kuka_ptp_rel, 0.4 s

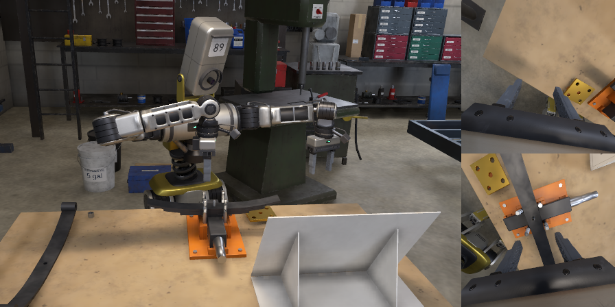R joints 106 32 -81 109 -72 102 12, 374 -93 220, 0 0 -100, 92 -39 0, 66. L joints 103 70 -86 110 -80 104 -136, 390 330 181, 0 0 -100, 5 -100 0, 64. Torso joints 388. Base. Camera 1520 -584 720, -85 42 -33, 43 90 3

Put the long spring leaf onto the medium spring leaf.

R: PTP_REL {A1 0.77, A2 18.36, A3 -1.06, A4 6.29, A5 -0.22, A6 2.16, A7 6.00}
R: GRIP(66.3)
L: PTP_REL {A1 -0.16, A2 0.11, A3 -0.08, A4 0.07, A5 -0.12, A6 -0.21, A7 -0.08}
SET_torso({t1 1.4})
